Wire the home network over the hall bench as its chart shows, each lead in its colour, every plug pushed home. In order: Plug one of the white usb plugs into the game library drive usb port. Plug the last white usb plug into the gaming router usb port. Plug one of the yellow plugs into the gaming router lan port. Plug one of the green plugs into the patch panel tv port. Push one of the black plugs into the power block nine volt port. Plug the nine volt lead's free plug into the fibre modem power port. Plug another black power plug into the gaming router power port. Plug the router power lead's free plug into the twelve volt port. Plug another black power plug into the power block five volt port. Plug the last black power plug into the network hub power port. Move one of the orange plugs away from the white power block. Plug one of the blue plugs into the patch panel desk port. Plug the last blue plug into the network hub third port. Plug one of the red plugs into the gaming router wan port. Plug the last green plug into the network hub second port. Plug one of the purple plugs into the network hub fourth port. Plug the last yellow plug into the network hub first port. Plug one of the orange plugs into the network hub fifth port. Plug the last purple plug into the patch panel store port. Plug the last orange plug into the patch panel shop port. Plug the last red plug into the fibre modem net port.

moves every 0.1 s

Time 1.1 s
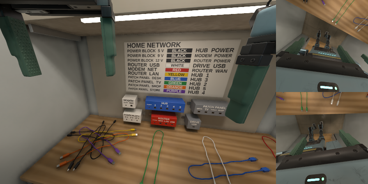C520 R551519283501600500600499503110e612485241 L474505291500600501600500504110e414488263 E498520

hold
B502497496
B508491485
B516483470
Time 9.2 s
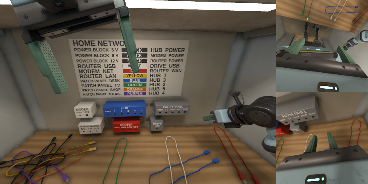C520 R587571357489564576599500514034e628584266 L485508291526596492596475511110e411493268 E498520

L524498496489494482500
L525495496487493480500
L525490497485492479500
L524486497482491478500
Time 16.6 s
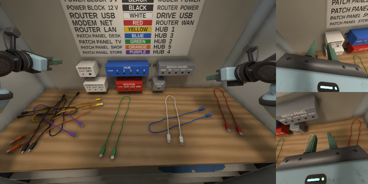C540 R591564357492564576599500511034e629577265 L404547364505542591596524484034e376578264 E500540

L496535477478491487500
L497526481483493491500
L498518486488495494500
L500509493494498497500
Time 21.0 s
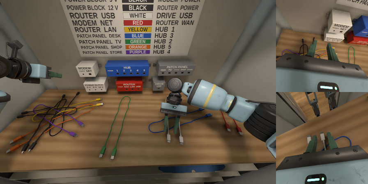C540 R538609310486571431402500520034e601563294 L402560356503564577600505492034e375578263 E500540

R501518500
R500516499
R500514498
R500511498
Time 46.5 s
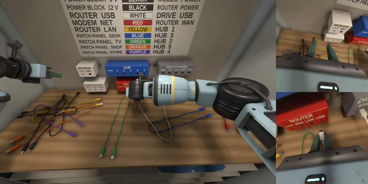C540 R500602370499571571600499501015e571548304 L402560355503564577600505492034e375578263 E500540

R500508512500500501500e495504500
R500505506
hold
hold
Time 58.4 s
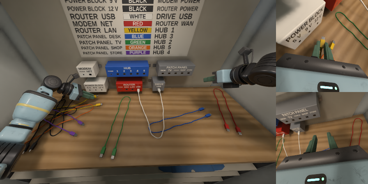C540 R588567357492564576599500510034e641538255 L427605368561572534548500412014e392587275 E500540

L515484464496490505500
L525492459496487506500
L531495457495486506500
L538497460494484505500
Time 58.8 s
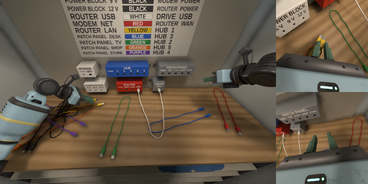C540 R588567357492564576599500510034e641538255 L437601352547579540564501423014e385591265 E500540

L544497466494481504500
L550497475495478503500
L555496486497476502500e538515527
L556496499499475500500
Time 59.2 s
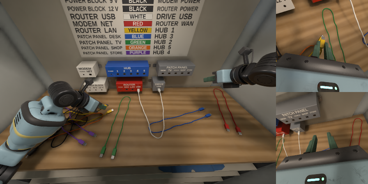C540 R588566356492564576599500510034e641538255 L457599341529583547585501447014e394595270 E500540

L555496511501475499500
L553495521505476498500
L551496527507477498500
L545497531509480498500
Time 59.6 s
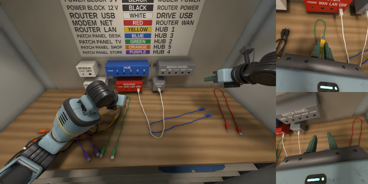C540 R588566356492565576599500510034e641538255 L480597348512579560598500480014e419597282 E500540

L537499533509483499500
L527505532508487499500
L517511531505492499500
L508515528503496500500
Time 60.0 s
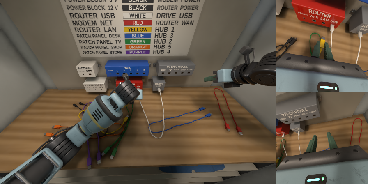C540 R588566356492565576599500510034e641538255 L492597360500572570600500499014e435594287 E500540

L502516524
L500515518
L499511514
L499506508
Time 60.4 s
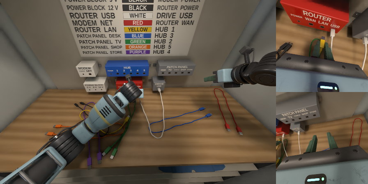C540 R588566356492565576599500510034e641538255 L493603370499571571600501501014e437594288 E500540

L499503504
L500501501
hold
hold
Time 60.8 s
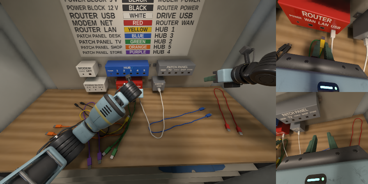C540 R588566356492564576599500510034e641538255 L493604371499571571600500501014e437593288 E500540

hold
L498499501
L497497503500500499500
L497497504
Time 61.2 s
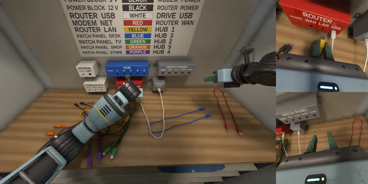C540 R588566356492565576599500510034e641538255 L492603372499571571600500501014e437593288 E500540

L497497503
L497497503
L497498504
L498499505
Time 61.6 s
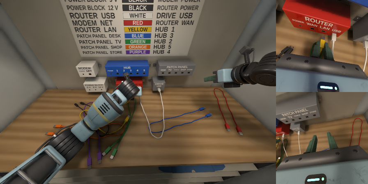C540 R588566356492565576599500510034e641538255 L491602373500571571600500501014e436592289 E500540

L499499505
L500499505
L500500505
L500500505
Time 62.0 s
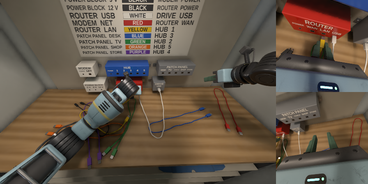C540 R588566356492565576599500510034e641538255 L490602376500571571600500501014e437591289 E500540

L501500505
L501500506
L500500506
L500500505
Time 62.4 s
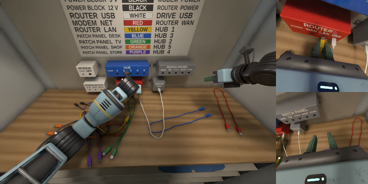C540 R588566356492565576599500510034e641538255 L490602378499571571600500501014e438590290 E500540

L500500505
L501500506
L501500507
L501501508
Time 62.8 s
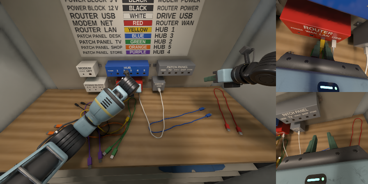C540 R588566356492564576599500510034e641538255 L490602380499571570600500501014e439589291 E500540

L501501508
L501501509
L501501510
L501501512
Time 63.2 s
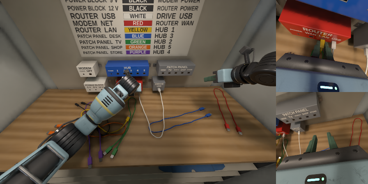C540 R588566356492564576599500510034e641538255 L490602382499571570600500501014e440588292 E500540

L501501512
L500501501500500500500
L501501502
hold
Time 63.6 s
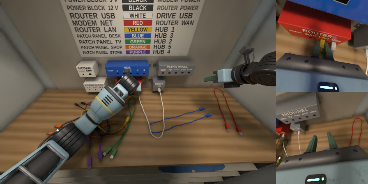C540 R588566356492564576599500510034e641538255 L490602382499572570600500502014e440588292 E500540

L501501502501501499500
hold
hold
L500500501500500500500
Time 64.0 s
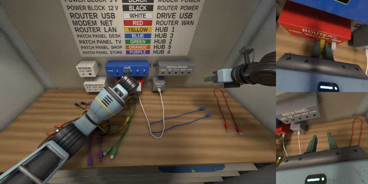C540 R588566356492564576599500510034e641538255 L490602382499571570600500501014e440588292 E500540

hold
hold
hold
L500500500
hold
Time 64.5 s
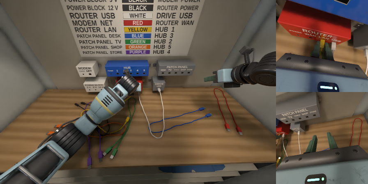C540 R588566356492564576599500510034e641538255 L490602382499571570600500501014e440588291 E500540

hold
hold
hold
R491503496497495500500 L500500500500500500512
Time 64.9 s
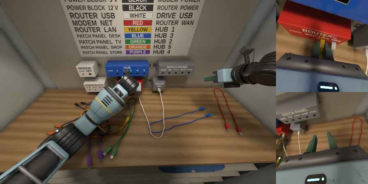C540 R588566356492565576599500510034e641538255 L490602382499571570600500501014e440588291 E500540

R481507491494489499500
R470511486491482498500
R463514482489477497500
R458516479488474495500
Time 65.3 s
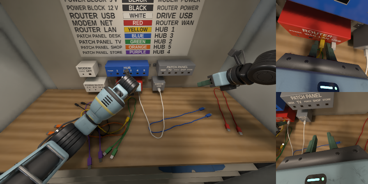C540 R577570350477574564594500534034e640537258 L490602382499571570600500501026e440588291 E500540

R456517477487472494500 L500499499
R454517476488471493500e486493524 L500493494
R453517476491470493500e483493526 L499485486501500500500
R453517475493469493500 L494475478
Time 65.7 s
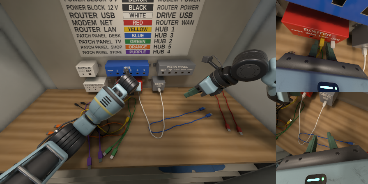C540 R557577340464585538572500570034e634535267 L490599379499571570600500501026e438589291 E500540

R453517474495468494500 L486470474501501500505
R452518475497468495500 L469473477
R452518475498468496500 L454478483501501500503
R451517475499468498500e473504528 L446482488501502500500
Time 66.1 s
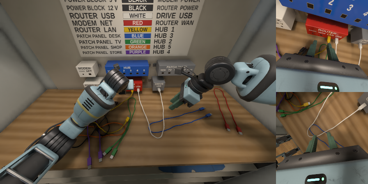C540 R537585329459590514531500595034e624537279 L478588369500570572600500500034e427591289 E500540

R451516476500468500500e471505527 L444484491501502500500e454500489
R452516476500468502500e469509526 L444485491501502500500e454498486
R453517475499468503500 L444484491502502500500e456497484
R453516475499469505500 L444484491502501500500
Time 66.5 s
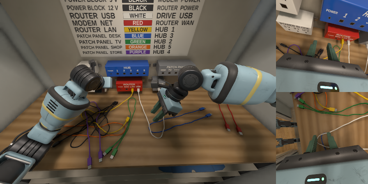C540 R519591320456590495490500599034e611541291 L458582365503569573600500497034e408590283 E500540

R453515475498469507500 L444485491502501500500
R454514475497469508500 L444484491502502500500
R455515475496469508500e456523518 L445485491
R456515475494470509500e452524515 L445485490501501500500
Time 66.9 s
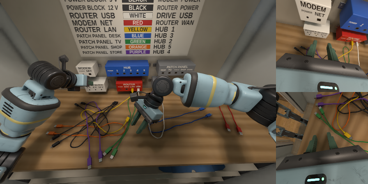C540 R496599307456584467441501581034e593550300 L431574360505567574600500494034e391588274 E500540

R458514476492471509500e449525511 L446485490502502500500
R463511478492474508500 L452486492
R470509482493479506500 L460488493501501499500
R478508487495484504500 L470491495501501500500
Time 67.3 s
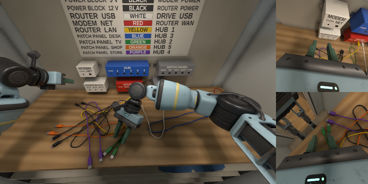C540 R481604298465574442415501552034e572561303 L411568356507565576600499492034e380584264 E500540

R484505491496488503500 L478494496
R492503495 L488497498
hold
R500500500500500500500
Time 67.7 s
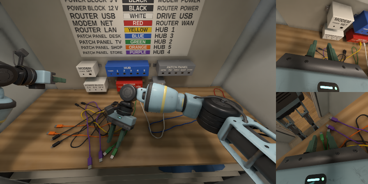C540 R476606295470571436410500543034e565563303 L405567355507565576600500491034e377583261 E500540

hold
hold
R500500500
hold
hold
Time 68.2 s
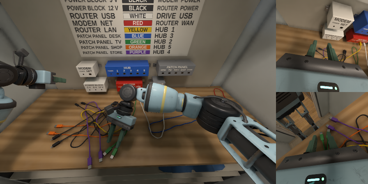C540 R476606295470571436409500542034e564563303 L405567355507565576600500491034e377583261 E500540

R499506496500499500497
R499511491500498500492
R498515488500498500500
R498516488501498500497e498506499
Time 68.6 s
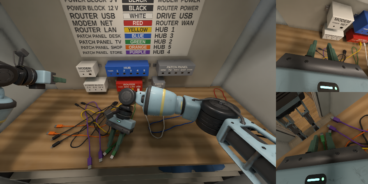C540 R476609293471570435409500541026e564566302 L405567355507565576600500491034e377583261 E500540

R498516489500498500500e498505499
R498514491500498500500
R499512493
R499511495
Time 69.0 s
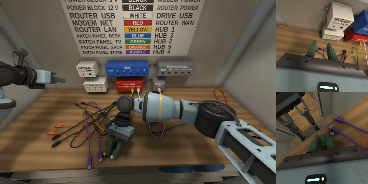C540 R475616288473571435407500538023e563568301 L405566355507565576600500491034e377583261 E500540

R499509497
R499506498
hold
R500502500
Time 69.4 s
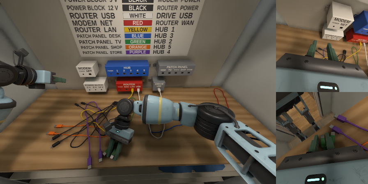C540 R475618287473571435408500538023e563569301 L405566355507565576600500491034e377583261 E500540

hold
hold
hold
hold
R500501500500500500516
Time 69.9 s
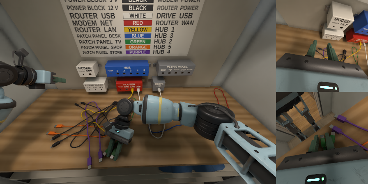C540 R475618287473571434408500538024e563570301 L405566355507565576600500491034e377583261 E500540

R500500500
hold
hold
hold
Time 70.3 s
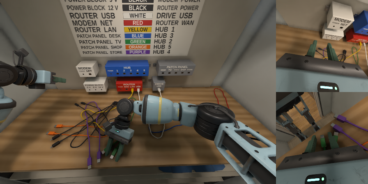C540 R475618287473571434408500538039e563570301 L405566355507565576600500491034e377583261 E500540

hold
R500500501
R501499503500500500497
R502500505500500500495
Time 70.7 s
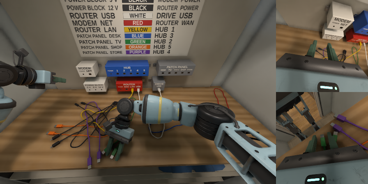C540 R475618287473571434407500538036e563570301 L405566355507565576600500491034e377583261 E500540

R502500505
R502500505500500500497
R502500505
R502500505500500500497
